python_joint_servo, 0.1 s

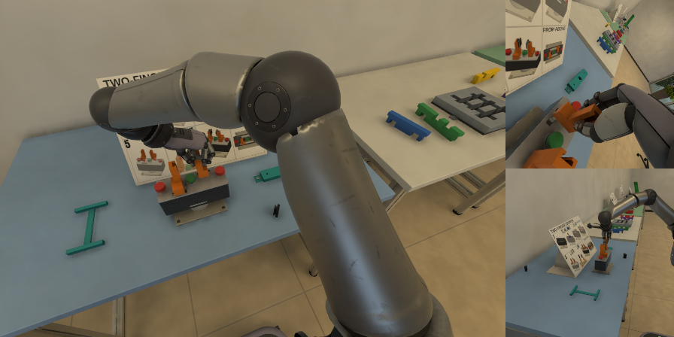R joints 135 -4 42 77 -55 -97 141, 499 -30 161, 1 -3 -100, -1 -100 3, 10, tips 13 28 104, 20 50 105, 4 50 105, -8 36 47. Torso joints 718. Base. Head -20 49. Camera 125 -27 538, 62 -23 -75, -34 -94 0
arm.servo_j([2.355, -0.071, 0.739, 1.338, -0.951, -1.695, 2.457])
arm.gripper.move(0.010)
arm.move_thumb(0.013, 0.028, 0.104)
arm.move_index(0.020, 0.050, 0.105)
arm.move_middle(0.004, 0.050, 0.105)
arm.move_ring(-0.008, 0.036, 0.047)
torso.move(0.718)
base.move(0.000, 0.000, 0.000)
head.move(-0.350, 0.850)

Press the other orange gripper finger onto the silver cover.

arm.servo_j([2.348, -0.073, 0.734, 1.347, -0.953, -1.681, 2.466])
arm.gripper.move(0.000)
arm.move_thumb(0.014, 0.047, 0.097)
arm.move_index(0.018, 0.041, 0.102)
arm.move_middle(0.004, 0.040, 0.100)
